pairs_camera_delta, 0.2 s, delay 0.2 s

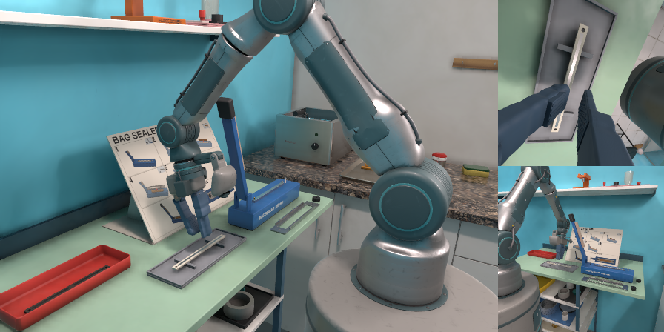R -107 156 981, 23 97 13, 83 -12 -54, 18. Base. Camera 514, 4 -95 -30

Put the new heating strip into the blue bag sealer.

position x=-1 y=+35 z=+9 rotation rx=-0.1 ry=+0.5 rz=+0.0 | base forward=+0 left=+0 turn_left=+0.0
